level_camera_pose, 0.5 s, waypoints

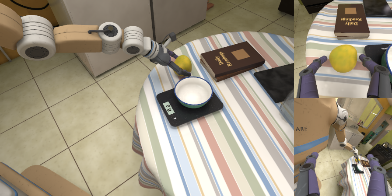R -352 126 66, -2 29 96, 91 -40 14, 126, tips 0 -74 146, 0 74 147. L 70 576 614, 66 71 24, 33 0 -94, 85, tips 0 51 147, 0 -50 147. Camera 1228, -8 78 63, 99 10 0
R412532266498529596591460514126t500500500i500500500 L517644404566571524533500406085t500500500i500500500

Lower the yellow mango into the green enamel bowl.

L517644404566571524533500406060t500487500i500513500
